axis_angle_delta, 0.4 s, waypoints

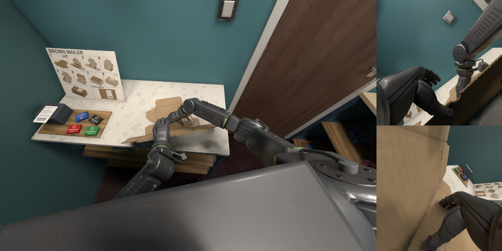R 510 -6 13, 6 3 -100, 8 100 3, 81, tips 13 -10 103, 18 88 105, 4 89 106, -11 90 103, -24 87 86. L 394 28 177, 56 -5 -83, -82 7 -56, 66, tips 12 -1 105, 18 -79 106, 3 -79 106, -10 -80 102, -23 -79 90. Base. Camera 115 -15 669, 50 -10 -86, -19 -98 0

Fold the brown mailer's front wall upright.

right position: -0.1 0.0 -0.8; rotation: -0.88 0.48 0.06 1.1; thumb: 0.2 0.3 0.0; index: 0.0 0.1 0.0; middle: 0.0 0.5 -0.1; ring: 0.0 0.0 0.0; little: 0.0 0.1 -0.1
left position: -0.8 0.1 -0.9; rotation: -0.06 -0.99 0.14 1.9; gripper: 6.4; thumb: 0.0 -0.2 0.0; index: 0.0 0.0 0.0; middle: 0.0 0.0 0.0; ring: 0.0 0.0 0.0; little: 0.0 -0.1 0.0
base: 0.0 0.0 0.0
